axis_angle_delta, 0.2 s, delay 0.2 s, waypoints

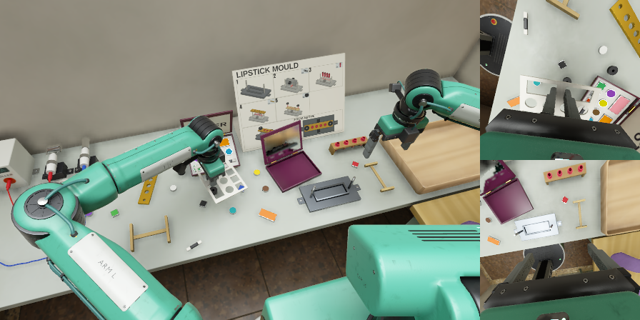R 469 -307 241, 0 0 -100, 0 -100 0, 110. L 570 182 122, 0 1 -100, 96 28 0, 16. Base. Camera 56 218 886, 59 -15 -80, -25 -97 0

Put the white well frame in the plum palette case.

right position: 0.0 0.0 0.0; rotation: 0.21 -0.98 0.01 0.1
left position: 1.6 -10.4 0.0; rotation: -0.01 0.01 -1.00 31.4; gripper: 1.3
base: 0.0 0.0 0.0
